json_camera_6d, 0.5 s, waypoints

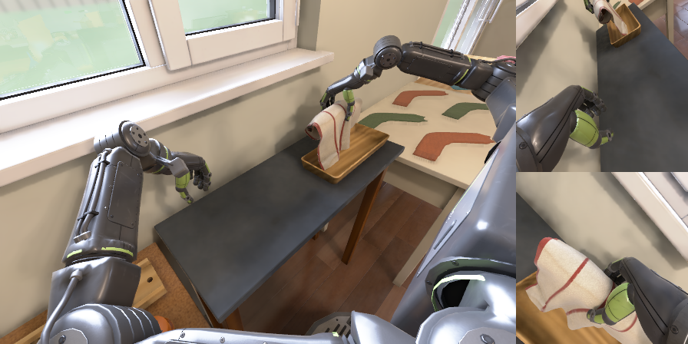R 257 -193 784, 5 77 64, -82 -33 46, 56, tips 15 6 124, 21 78 126, 4 75 126, -12 74 122, -28 72 109. L -152 49 580, 4 77 64, -51 56 -65, 34, tips 15 -22 124, 21 -71 125, 4 -71 125, -12 -72 121, -28 -74 109. Base. Camera 532, -4 -77 -64
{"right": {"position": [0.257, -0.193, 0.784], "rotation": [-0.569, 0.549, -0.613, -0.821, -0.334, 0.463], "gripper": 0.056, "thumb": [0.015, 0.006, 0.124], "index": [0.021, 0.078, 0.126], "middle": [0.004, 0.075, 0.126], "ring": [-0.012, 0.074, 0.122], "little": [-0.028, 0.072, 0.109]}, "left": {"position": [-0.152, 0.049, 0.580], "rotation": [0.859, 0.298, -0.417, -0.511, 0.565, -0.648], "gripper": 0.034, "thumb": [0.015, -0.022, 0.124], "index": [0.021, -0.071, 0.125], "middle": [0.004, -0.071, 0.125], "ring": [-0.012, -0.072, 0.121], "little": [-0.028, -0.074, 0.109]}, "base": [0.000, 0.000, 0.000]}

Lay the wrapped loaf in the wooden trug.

{"right": {"position": [0.271, -0.201, 0.837], "rotation": [-0.684, 0.499, -0.532, -0.727, -0.411, 0.550], "gripper": 0.041, "thumb": [0.016, 0.017, 0.124], "index": [0.021, 0.072, 0.125], "middle": [0.004, 0.072, 0.125], "ring": [-0.012, 0.073, 0.122], "little": [-0.028, 0.071, 0.109]}, "left": {"position": [-0.152, 0.049, 0.580], "rotation": [0.859, 0.298, -0.417, -0.511, 0.566, -0.647], "gripper": 0.034, "thumb": [0.015, -0.022, 0.124], "index": [0.021, -0.071, 0.125], "middle": [0.004, -0.071, 0.125], "ring": [-0.012, -0.072, 0.121], "little": [-0.028, -0.074, 0.109]}, "base": [0.000, 0.000, 0.000]}
